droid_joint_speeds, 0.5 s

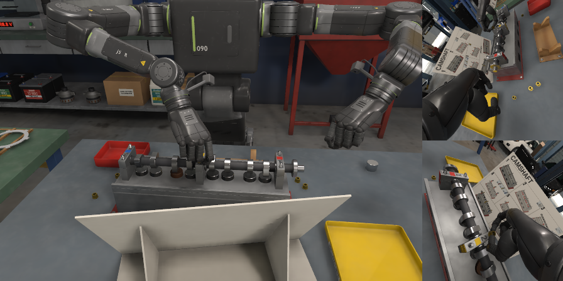R joints 98 25 -111 104 61 -45 55, 474 6 163, 0 -1 -100, 77 63 0, 2, tips 17 34 106, 21 57 108, 6 44 63, -10 41 57, -21 41 51. L joints 97 82 -106 104 116 -53 -49, 405 357 181, 0 0 -100, -51 86 0, 12, tips 17 -28 106, 17 -66 108, 6 -44 74, -10 -41 66, -21 -39 59. Torso joints 342. Base. Camera 1078 127 582, -86 -12 -50, -13 99 -2

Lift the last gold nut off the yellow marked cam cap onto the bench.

[-0.27, 0.04, 0.33, -0.43, 1.30, -0.02, -2.37, 1.00, 0.000, 0.000, 0.000, 0.000, 0.000, 0.000, 0.000, 0.000, 0.000, 0.001, 0.003, -0.001, 0.000, 0.000, 0.000, -0.01, 0.00, 0.00, 0.00, 0.00, 0.01, 0.00, 0.88, 0.000, 0.000, 0.000, 0.000, 0.000, 0.000, 0.000, 0.000, 0.000, 0.000, 0.000, 0.000, 0.000, 0.000, 0.000, 0.003, 0.000, 0.000, 0.000]
